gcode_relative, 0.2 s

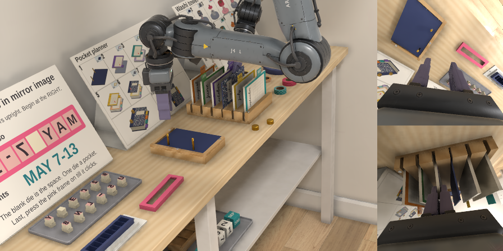R 333 -167 101, 2 68 -73, -100 3 0, 8. L 309 282 161, 0 0 -100, -43 90 0, 42. Base. Camera -454 1442 770, 47 -77 -43, -87 -48 -9

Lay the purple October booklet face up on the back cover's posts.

T1 G91 G1 X0.0 Y0.0 Z0.0 A0.0 B0.0 C0.0 S0.0
